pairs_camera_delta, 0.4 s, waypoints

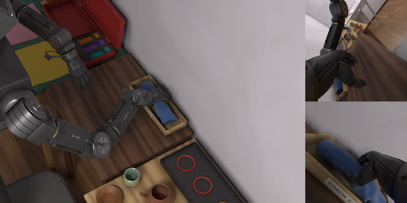R 19 0 1958, 18 45 87, 76 -63 17, 39, tips 15 17 105, 17 69 105, 2 66 107, -10 64 102, -23 62 92. L -303 -79 1883, 12 55 83, -53 -67 52, 53, tips 13 -6 104, 18 -72 105, 4 -72 105, -10 -72 102, -24 -74 92. Base. Camera 2373, 5 -62 -79

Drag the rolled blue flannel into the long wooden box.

R: position x=+2 y=+2 z=+5 rotation rx=-5.0 ry=-5.0 rz=+3.6 grip=-15 thumb thumb_x=+0 thumb_y=+22 thumb_z=-5 index index_x=+0 index_y=-6 index_z=+0 middle middle_x=+1 middle_y=-12 middle_z=-3 ring ring_x=+0 ring_y=-2 ring_z=-1 little little_x=+0 little_y=+1 little_z=+0 | L: position x=+0 y=+0 z=+0 grip=-1 thumb thumb_x=-1 thumb_y=-1 thumb_z=+0 index index_x=+0 index_y=+0 index_z=+0 middle middle_x=+0 middle_y=+0 middle_z=+0 ring ring_x=+0 ring_y=+0 ring_z=+0 little little_x=+0 little_y=+0 little_z=+0 | base forward=+0 left=+0 turn_left=+0.0
